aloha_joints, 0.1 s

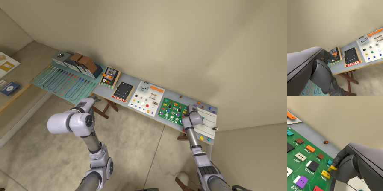R joints -7 15 83 -11 -41 42, 436 -430 66, 7 -3 -100, 87 -48 8, 4, tips 15 37 124, 21 55 125, 5 56 125, -12 43 55, -28 40 51. L joints 8 -1 139 2 -106 -9, 428 265 373, 7 6 -100, -99 15 -5, 96, tips 15 12 123, 26 -105 124, 5 -106 125, -16 -106 122, -40 -102 103. Torso joints 738. Base. Head -6 64. Camera 221 -6 930, 43 -4 -90, -10 -100 0
[0.138, -0.017, 2.421, 0.029, -1.856, -0.162, 1.00, 0.015, 0.012, 0.123, 0.026, -0.105, 0.124, 0.005, -0.106, 0.125, -0.016, -0.106, 0.122, -0.040, -0.102, 0.103, -0.129, 0.265, 1.456, -0.199, -0.722, 0.734, 0.04, 0.015, 0.037, 0.124, 0.021, 0.055, 0.125, 0.005, 0.056, 0.125, -0.012, 0.043, 0.055, -0.028, 0.040, 0.051, 0.738, 0.000, 0.000, 0.000, -0.099, 1.122]

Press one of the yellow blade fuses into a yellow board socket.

[0.137, -0.017, 2.421, 0.030, -1.856, -0.161, 1.00, 0.015, 0.012, 0.123, 0.026, -0.105, 0.124, 0.005, -0.106, 0.125, -0.016, -0.106, 0.122, -0.040, -0.102, 0.103, -0.121, 0.245, 1.410, -0.235, -0.679, 0.754, 0.00, 0.017, 0.051, 0.119, 0.020, 0.045, 0.121, 0.005, 0.048, 0.121, -0.012, 0.043, 0.055, -0.027, 0.040, 0.051, 0.738, 0.000, 0.000, 0.000, -0.099, 1.122]
